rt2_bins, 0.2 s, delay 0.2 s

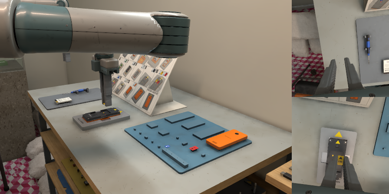R 516 -245 74, -1 0 -100, -46 -89 1, 15. L 733 173 157, 0 -1 -100, -42 -91 1, 23. Base. Camera -183 -811 402, 82 47 -33, 50 -87 0

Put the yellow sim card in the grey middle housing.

0 127 128 127 128 128 128 228 128 128 128 128 128 128 210 128 128 128
